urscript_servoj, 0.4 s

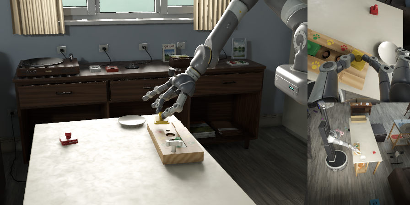R joints 80 58 55 130 27 -13 -9, 574 -134 97, 63 23 -74, 44 -89 10, 20, tips 0 -24 176, 30 108 170, 0 20 178, -30 108 169. Torso joints 780. Base. Camera 676 1216 563, -5 -95 -30, -100 5 0
servoj([1.3949, 1.0149, 0.9524, 2.2651, 0.4745, -0.2311, -0.1643])
rq_move(221)
set_thumb([0.000, -0.024, 0.176])
set_index([0.030, 0.108, 0.170])
set_middle([0.000, 0.020, 0.178])
set_ring([-0.030, 0.108, 0.169])
set_torso([0.780])
set_base([0.000, 0.000, 0.0000])

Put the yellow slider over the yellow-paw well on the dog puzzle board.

servoj([1.4457, 1.0196, 0.9057, 2.2340, 0.3584, -0.0571, -0.2812])
rq_move(246)
set_thumb([0.000, -0.020, 0.175])
set_middle([0.000, 0.015, 0.177])
